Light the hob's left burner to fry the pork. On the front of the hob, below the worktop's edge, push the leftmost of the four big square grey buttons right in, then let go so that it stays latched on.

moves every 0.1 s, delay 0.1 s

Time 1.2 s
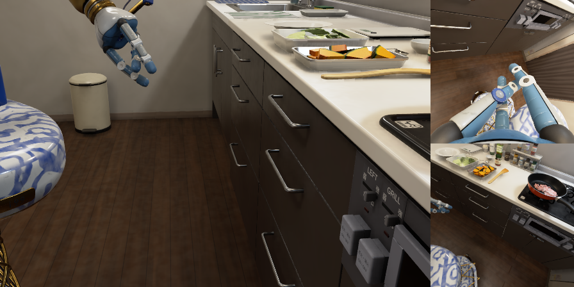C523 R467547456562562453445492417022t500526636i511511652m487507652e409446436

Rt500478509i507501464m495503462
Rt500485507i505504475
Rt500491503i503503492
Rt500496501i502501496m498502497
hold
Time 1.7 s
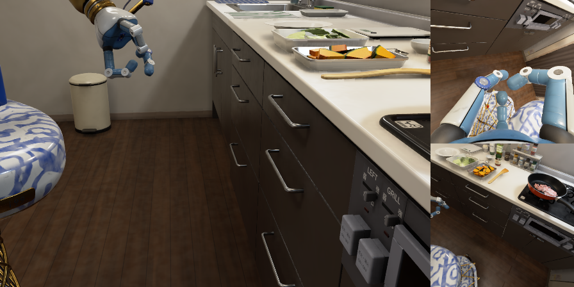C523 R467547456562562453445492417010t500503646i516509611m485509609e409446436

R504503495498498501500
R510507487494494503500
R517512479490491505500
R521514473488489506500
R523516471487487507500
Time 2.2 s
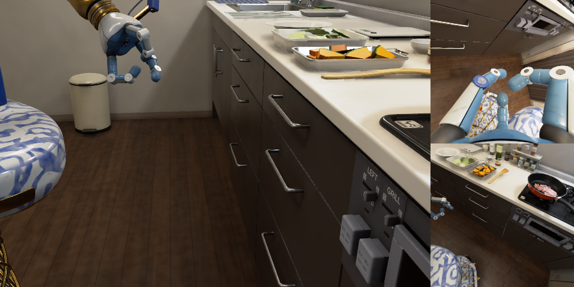C523 R473551450564561452453481414009t500500647i517509609m484510608e413447436

R522516471486487507500
R522516471486487507500
R523516471487487507500
R523516470487487507500
R523516470486487507500
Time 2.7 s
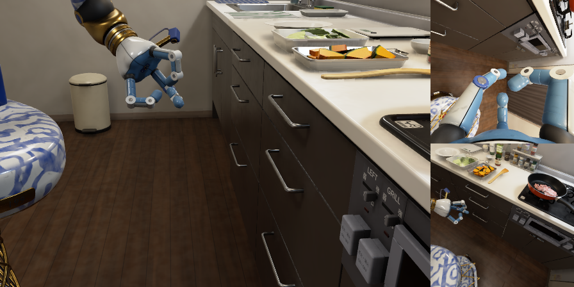C523 R485559435567557453478455414010t500500647i517509609m484510608e422451436

R523515471486486507500
R523516471487486507500
R522516470487487507500
R523516471487487507500
R523515471487487507500e521514499
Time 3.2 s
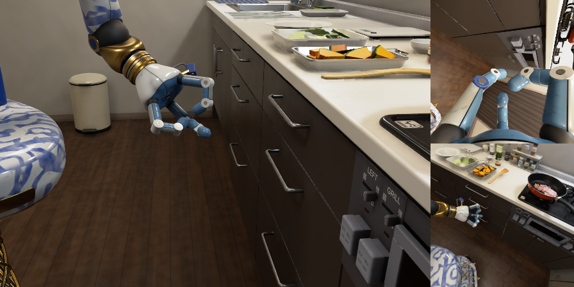C523 R499569418571554455507431428010t500500647i517509609m484510608e433457435

R523515471487487507500e521515498
R523516471486486507500
R523516470486486506500
R523515470487487506500
R523515471487487507500e519519498
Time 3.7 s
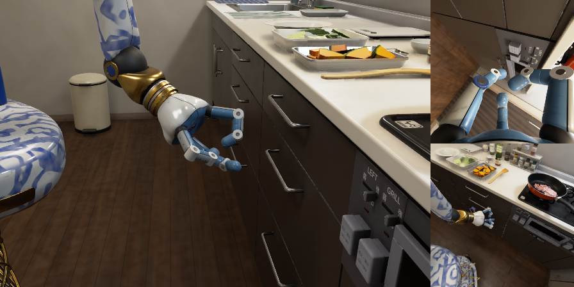C523 R511577402574552459531418452010t500500647i517509609m484510608e445465433

R524516471487487507500e517522506
R524515471486487507500e517523507
R524515471486487507500e519524500
R523515471487487506500e519525499
R520513474489488505500e516523500
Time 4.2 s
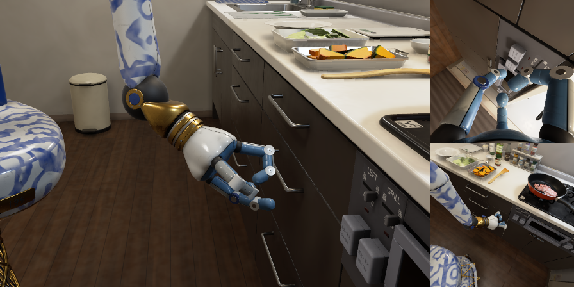C523 R522585389576553463548415479010t500500647i517509609m484510608e455478434

R516510481491491505500e512518497
R510506488494494503500
hold
hold
hold
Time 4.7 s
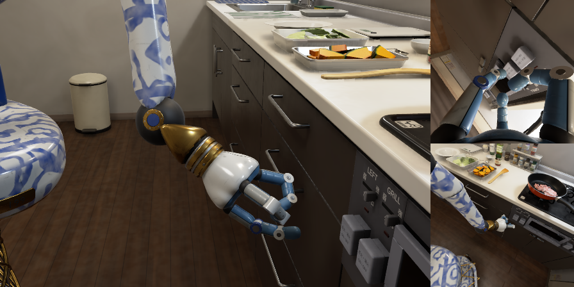C523 R528589381578553466555416495010t500500647i517509609m484510608e458483433

R503500500
R514501501
R525503501
R527503502
R525502502
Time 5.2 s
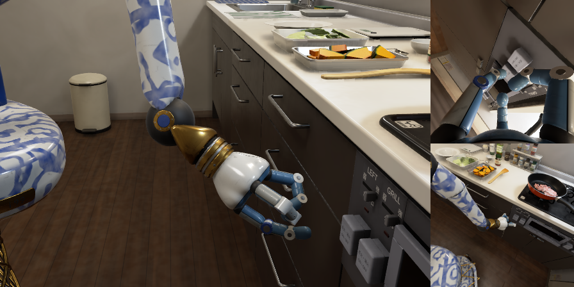C523 R535590382578553465555416495010t500500647i517509609m484510608e460486433

R520501502
R517500501
R514499501
R511500501
R510500501
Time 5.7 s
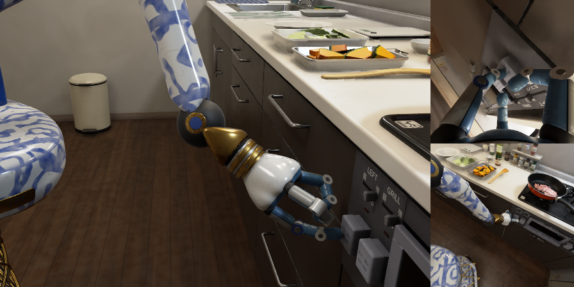C523 R545590383577553465555416495010t500500647i517509609m484510608e461489433

R510499501
hold
hold
hold
R497500499
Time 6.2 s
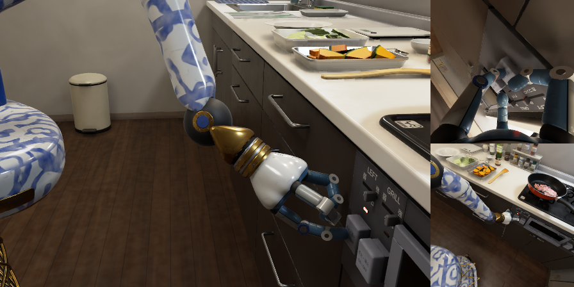C523 R546590383577553465555417495010t500499647i517509609m484510608e461489433

R487500499
R472499497t500502499
R460497496
R454494496t500501500
R455493496t500499500e492479491
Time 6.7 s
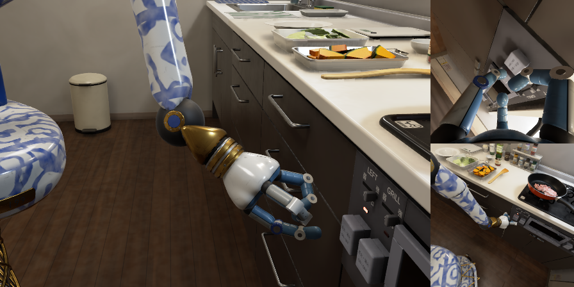C523 R531589381578553466555416495010t500501646i517509609m484510608e459483433

R463493497t500499500e494480485
R473494497e495485485
R486496499e497492491
Re499497496
R499500500
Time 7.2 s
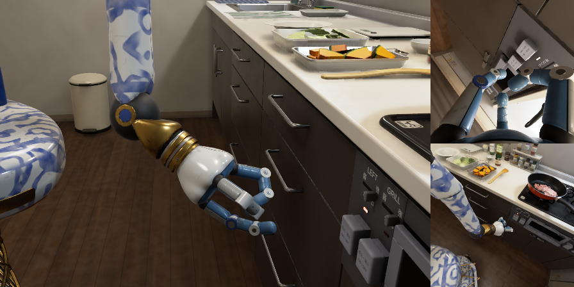C523 R519586380578553466554416495010t500500646i517509609m484510608e457477427

hold
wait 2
Rt500496502i501501504m499500504
Rt500476508i508505521m492505521
Rt500451508i529517536m471516536
Rt500433500i543525533m457525533
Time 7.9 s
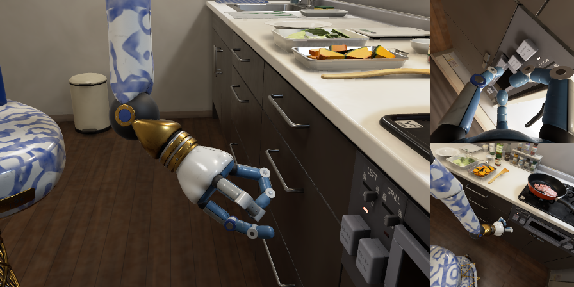C523 R519586380578553466555416495038t500477654i525514630m475515630e457477427

Rt500442493i545526517m455526517
hold
Rt500485495i514508498m486508498
Rm495503499
hold
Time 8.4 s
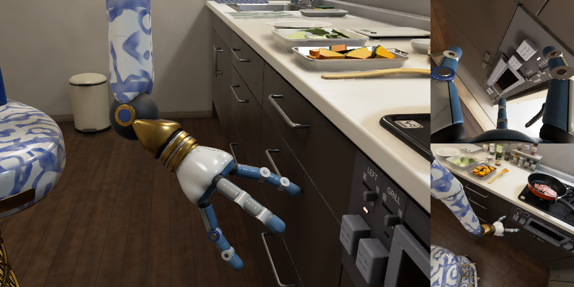C523 R519586380578553466555416495142t500419647i570540647m430540647e457477427

hold
hold
hold
hold
hold
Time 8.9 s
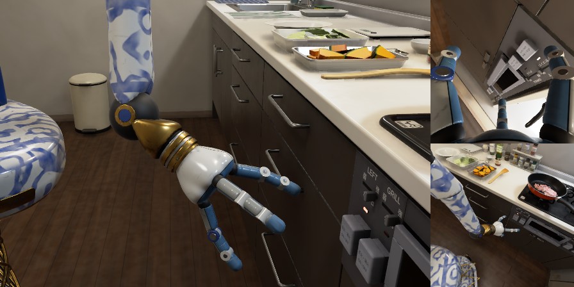C523 R519586380578553466555416495142t500418647i571541646m429541647e457477427

hold
